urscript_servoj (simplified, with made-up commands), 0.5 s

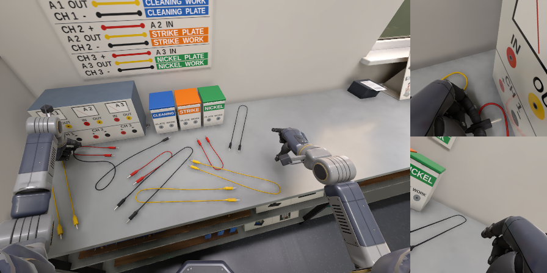R joints 85 36 -80 112 35 -48 12, 535 -276 108, 47 15 -87, 88 0 48, 72, tips 15 -12 123, 16 105 124, 6 44 74, -10 40 66, -21 39 60. L joints 55 54 -42 61 16 -83 100, 569 559 37, 51 -18 -84, 27 -90 36, 1, tips 18 -35 106, 18 -57 108, 7 -44 65, -10 -42 58, -21 -41 52. Torso joints 501. Base. Head 0 46. Camera 114 1 584, 70 0 -72, 0 -100 0
right: servoj([1.4806, 0.6210, -1.3876, 1.9626, 0.6104, -0.8374, 0.2114])
right: rq_move(64)
right: set_thumb([0.015, -0.012, 0.123])
right: set_index([0.016, 0.105, 0.124])
right: set_middle([0.006, 0.044, 0.074])
right: set_ring([-0.010, 0.040, 0.066])
right: set_little([-0.021, 0.039, 0.060])
left: servoj([0.9613, 0.9475, -0.7247, 1.0704, 0.2854, -1.4461, 1.7471])
left: rq_move(253)
left: set_thumb([0.018, -0.035, 0.106])
left: set_index([0.018, -0.057, 0.108])
left: set_middle([0.007, -0.044, 0.065])
left: set_ring([-0.010, -0.042, 0.058])
left: set_little([-0.021, -0.041, 0.052])
set_torso([0.501])
set_base([0.000, 0.000, 0.0000])
set_head([-0.0009, 0.7991])

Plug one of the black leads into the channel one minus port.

right: rq_move(66)
right: set_index([0.016, 0.106, 0.124])
right: set_middle([0.006, 0.043, 0.075])
right: set_ring([-0.009, 0.041, 0.067])
left: servoj([0.9412, 0.9686, -0.7193, 1.0264, 0.2986, -1.4232, 1.7244])
left: rq_move(254)
left: set_thumb([0.018, -0.037, 0.105])
left: set_index([0.019, -0.054, 0.107])
left: set_middle([0.007, -0.044, 0.066])
left: set_little([-0.021, -0.040, 0.053])
set_base([0.000, 0.000, -0.0001])
set_head([-0.0014, 0.8007])
